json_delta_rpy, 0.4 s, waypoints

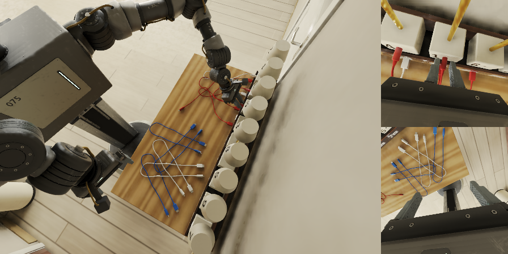R 457 -31 1210, 0 0 -100, 0 -100 0, 110. L 555 565 936, 62 17 -77, 27 -96 0, 22. Camera 668 110 1728, -26 23 -94, 74 67 -4

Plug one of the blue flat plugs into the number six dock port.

{"right": {"position": {"x": -0.7, "y": -0.1, "z": 0.3}}, "left": {"position": {"x": -20.9, "y": -14.8, "z": 21.2}, "rotation": {"roll": 0.0, "pitch": -0.1, "yaw": 0.5}}}
